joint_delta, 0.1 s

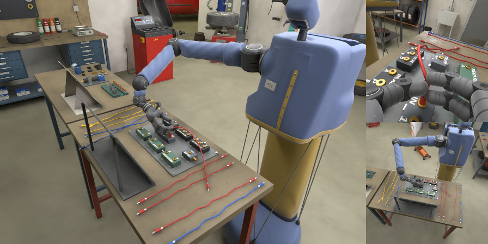R joints 80 79 -97 108 -52 56 107, 551 -350 87, -23 88 -41, 95 30 12, 0, tips 0 -10 158, 15 8 160, -15 10 159. Torso joints 689. Base. Camera 1208 609 830, -52 -68 -51, -80 61 1

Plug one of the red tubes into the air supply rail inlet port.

R492497494494504501500500t500510493i500490495m500490496 T498 B500500500
